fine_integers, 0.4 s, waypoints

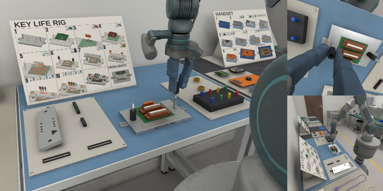R 542 16 90, 0 0 -100, -36 93 0, 18. Base. Camera -105 198 396, 88 -11 -45, -12 -99 2
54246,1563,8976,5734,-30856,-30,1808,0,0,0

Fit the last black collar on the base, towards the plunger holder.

54259,1494,8321,5736,-30859,-37,1222,5,-6,0
